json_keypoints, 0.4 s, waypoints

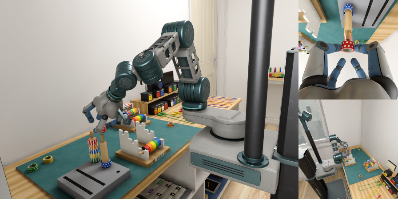R 458 341 1016, 69 0 -72, 51 71 49, 43, tips 0 -38 157, 35 0 157, 0 24 153, -24 0 153. Base. Camera -181 799 1294, 61 -75 -26, -78 -62 -7
{"arm": {"points": [375.5, 341.5, 1102.6, 442.3, 319.1, 1000.4, 474.4, 363.7, 1031.0], "thumb": [0.0, -37.6, 156.6], "index": [34.6, 0.0, 157.0], "middle": [0.0, 24.3, 153.2], "ring": [-24.3, 0.0, 153.2]}, "base": [0.0, 0.0, 0.000]}

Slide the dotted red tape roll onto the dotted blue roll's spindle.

{"arm": {"points": [375.6, 341.4, 1096.0, 446.1, 324.4, 997.5, 470.6, 358.3, 1020.7], "thumb": [0.0, -31.2, 154.6], "index": [23.4, -2.0, 152.7], "middle": [0.0, 23.9, 153.1], "ring": [-24.0, 0.0, 153.0]}, "base": [-0.1, 0.0, 0.000]}
